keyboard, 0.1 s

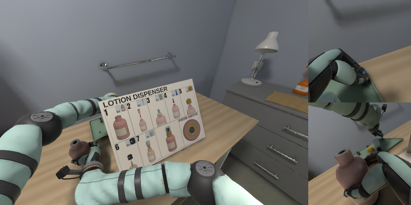R -302 400 264, -88 36 30, 32 -1 95, 60, tips 13 4 104, 18 76 105, 4 76 105. L -173 421 613, 52 79 33, 55 0 -84, 0, tips 13 -31 105, 14 -46 106, 5 -37 57. Base. Camera 462, -2 54 84, 100 3 0

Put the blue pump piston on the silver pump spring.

R> x15 L> a1 r13 s1
